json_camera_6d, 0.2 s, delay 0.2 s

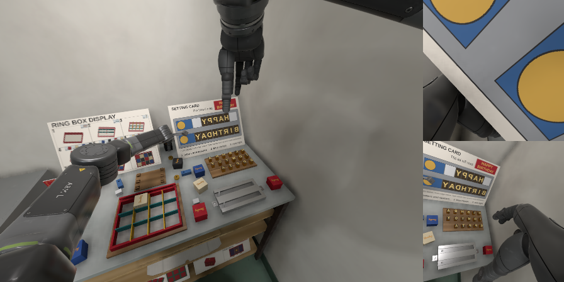R 44 -99 321, 1 82 57, 25 -56 79, 96, tips 15 -12 123, 24 105 124, 6 106 125, -10 40 66, -21 39 59. L -266 20 868, -15 67 73, 29 73 -62, 69, tips 15 -5 125, 24 -89 125, 7 -89 125, -10 -40 66, -21 -39 60. Base. Head 15 31. Camera 545, -2 -82 -58
{"right": {"position": [0.044, -0.099, 0.321], "rotation": [-0.967, -0.135, 0.216, 0.255, -0.559, 0.789], "gripper": 0.096, "thumb": [0.015, -0.012, 0.123], "index": [0.024, 0.105, 0.124], "middle": [0.006, 0.106, 0.125], "ring": [-0.010, 0.040, 0.066], "little": [-0.021, 0.039, 0.059]}, "left": {"position": [-0.266, 0.020, 0.868], "rotation": [0.946, -0.115, 0.304, 0.287, 0.734, -0.616], "gripper": 0.069, "thumb": [0.015, -0.005, 0.125], "index": [0.024, -0.089, 0.125], "middle": [0.007, -0.089, 0.125], "ring": [-0.010, -0.040, 0.066], "little": [-0.021, -0.039, 0.060]}, "base": [0.000, 0.000, 0.000], "head": [0.259, 0.544]}

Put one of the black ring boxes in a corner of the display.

{"right": {"position": [0.044, -0.100, 0.321], "rotation": [-0.967, -0.135, 0.217, 0.255, -0.558, 0.790], "gripper": 0.096, "thumb": [0.015, -0.012, 0.123], "index": [0.023, 0.106, 0.124], "middle": [0.006, 0.106, 0.125], "ring": [-0.010, 0.040, 0.067], "little": [-0.021, 0.039, 0.060]}, "left": {"position": [-0.265, 0.020, 0.868], "rotation": [0.946, -0.115, 0.304, 0.287, 0.733, -0.616], "gripper": 0.055, "thumb": [0.015, -0.012, 0.125], "index": [0.024, -0.080, 0.125], "middle": [0.007, -0.080, 0.125], "ring": [-0.010, -0.040, 0.066], "little": [-0.021, -0.039, 0.060]}, "base": [0.000, 0.000, 0.000], "head": [0.258, 0.544]}
